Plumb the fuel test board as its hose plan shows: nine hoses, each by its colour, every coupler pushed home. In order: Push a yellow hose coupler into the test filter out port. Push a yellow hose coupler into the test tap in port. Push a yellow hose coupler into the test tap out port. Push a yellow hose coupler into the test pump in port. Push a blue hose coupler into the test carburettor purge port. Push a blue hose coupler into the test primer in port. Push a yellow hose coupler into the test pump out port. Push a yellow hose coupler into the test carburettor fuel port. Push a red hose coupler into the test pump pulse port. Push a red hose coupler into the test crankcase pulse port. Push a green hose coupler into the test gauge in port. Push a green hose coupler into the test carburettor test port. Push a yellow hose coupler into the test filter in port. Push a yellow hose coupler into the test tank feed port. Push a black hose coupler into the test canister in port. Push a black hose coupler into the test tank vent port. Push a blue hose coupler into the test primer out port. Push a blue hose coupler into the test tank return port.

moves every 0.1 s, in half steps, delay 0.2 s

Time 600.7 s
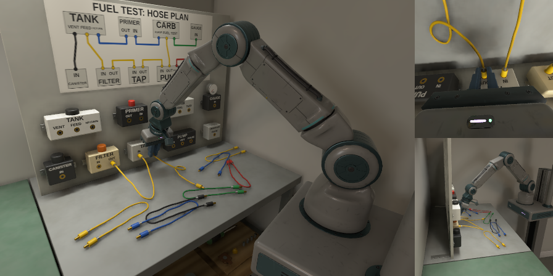C522 R450611472474592530424500434013e519501412

hold
hold
R497504504500500500500
hold
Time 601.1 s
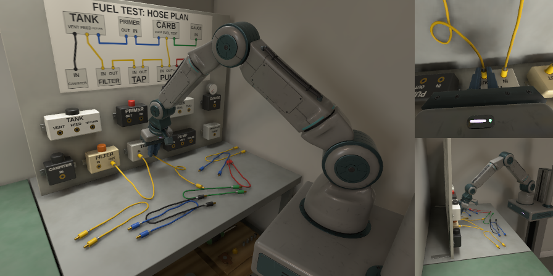C522 R450611472475592530424501435013e518502412

hold
hold
hold
R496504504
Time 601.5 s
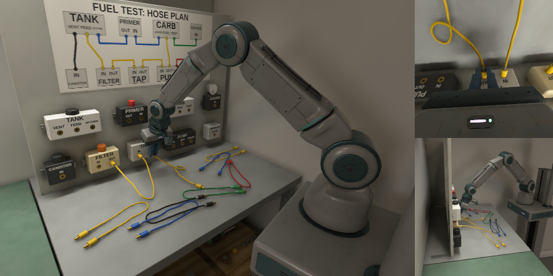C522 R450611472476592529424501435013e519502412

R498502501500500500500
hold
hold
hold
R500500500
